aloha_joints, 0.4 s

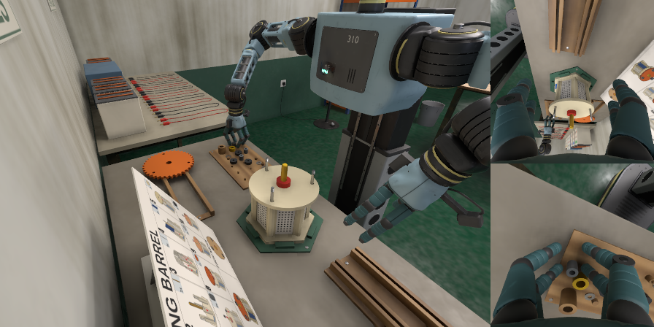R joints 57 90 -100 124 -117 55 104, 288 -361 22, 0 0 -100, -48 88 0, 27, tips 19 -23 131, 19 21 131, -19 22 131, -19 -23 131. L joints 84 119 -94 137 -73 68 28, 282 335 206, 12 -41 -91, 96 28 0, 112, tips 19 66 131, 19 -66 131, -19 -66 131, -19 66 131. Torso joints 737. Base. Camera 648 552 538, -34 -77 -54, -91 41 -1
[1.463, 2.083, -1.643, 2.391, -1.272, 1.187, 0.495, 1.00, 0.019, 0.066, 0.131, 0.019, -0.066, 0.131, -0.019, -0.066, 0.131, -0.019, 0.066, 0.131, 1.002, 1.565, -1.753, 2.162, -2.051, 0.965, 1.813, 0.25, 0.019, -0.023, 0.131, 0.019, 0.021, 0.131, -0.019, 0.022, 0.131, -0.019, -0.023, 0.131, 0.737, 0.000, 0.000, 0.000]

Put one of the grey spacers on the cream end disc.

[1.463, 2.084, -1.642, 2.392, -1.272, 1.188, 0.495, 1.00, 0.018, 0.066, 0.131, 0.019, -0.065, 0.130, -0.019, -0.066, 0.131, -0.019, 0.065, 0.131, 0.999, 1.570, -1.755, 2.169, -2.065, 0.959, 1.831, 0.09, 0.019, -0.014, 0.129, 0.019, 0.011, 0.128, -0.019, 0.010, 0.128, -0.019, -0.010, 0.128, 0.737, 0.000, 0.000, 0.000]
